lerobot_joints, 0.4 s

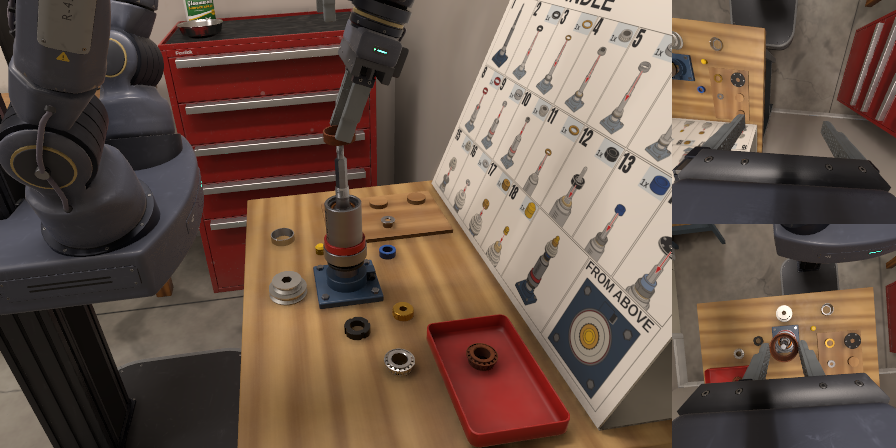R joints 1 26 9 85 -19 93 16, 419 -225 260, -36 0 -93, 1 100 0, 41. L joints -14 17 3 83 -20 86 20, 452 185 342, 0 0 -100, 0 100 0, 110. Torso joints 504. Base. Camera 337 -831 481, 9 85 -52, 99 -14 -5
{"right_j1.pos": 0.5, "right_j2.pos": 26.1, "right_j3.pos": 9.0, "right_j4.pos": 85.3, "right_j5.pos": -19.3, "right_j6.pos": 93.4, "right_j7.pos": 15.6, "right_grip.pos": 37, "left_j1.pos": -14.2, "left_j2.pos": 17.1, "left_j3.pos": 3.0, "left_j4.pos": 83.2, "left_j5.pos": -20.1, "left_j6.pos": 86.2, "left_j7.pos": 19.6, "left_grip.pos": 100, "t1.pos": 503.6, "forward.pos": 0.0, "left.pos": 0.0, "turn_left.pos": 0.0}

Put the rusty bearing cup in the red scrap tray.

{"right_j1.pos": 2.4, "right_j2.pos": 27.3, "right_j3.pos": 8.9, "right_j4.pos": 74.6, "right_j5.pos": -23.0, "right_j6.pos": 102.1, "right_j7.pos": 3.7, "right_grip.pos": 28, "left_j1.pos": -14.2, "left_j2.pos": 17.2, "left_j3.pos": 3.0, "left_j4.pos": 83.1, "left_j5.pos": -20.1, "left_j6.pos": 86.2, "left_j7.pos": 19.6, "left_grip.pos": 100, "t1.pos": 503.6, "forward.pos": 0.0, "left.pos": 0.0, "turn_left.pos": 0.0}
